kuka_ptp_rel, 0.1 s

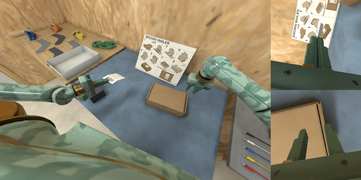R joints 71 28 -67 85 98 -113 89, 555 -162 158, 13 0 -99, -3 -100 -1, 32. L joints 69 98 -112 132 -91 -34 83, 382 302 229, 82 -54 -17, -18 4 -98, 0. Torso joints 352. Base. Camera 129 28 600, 55 22 -80, 37 -93 0

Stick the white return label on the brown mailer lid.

R: PTP_REL {A1 -0.01, A2 0.03, A3 0.00, A4 0.05, A5 0.01, A6 0.00, A7 0.02}
L: PTP_REL {A1 -0.30, A2 -4.55, A3 -0.01, A4 1.47, A5 11.49, A6 -3.36, A7 -9.71}
L: GRIP(0.0)
